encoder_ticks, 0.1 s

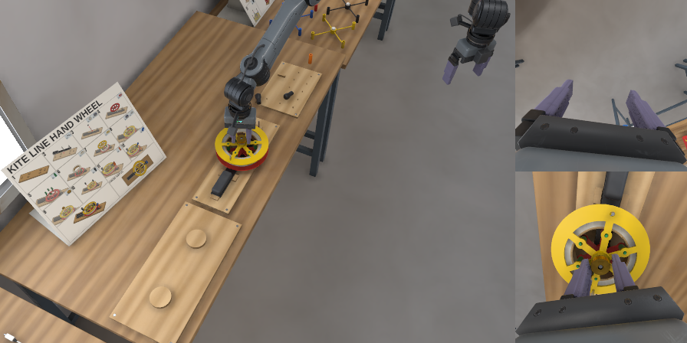R joints 13 19 57 41 2 -64 142, 290 -650 894, 0 0 -100, -39 -92 0, 38. L joints 16 -10 -31 84 0 -103 32, 463 -18 1118, 0 0 -100, 0 100 0, 94. Torso joints 743. Base. Camera 1260 -938 2097, -55 20 -81, 34 94 0
2200,2267,2695,2514,2076,1319,3664,38,2233,1935,1701,3005,2045,875,2414,94,743,0,0,2048

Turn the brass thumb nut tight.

2174,2289,2658,2508,1965,1324,3528,38,2233,1935,1701,3005,2045,875,2414,94,743,0,0,2048
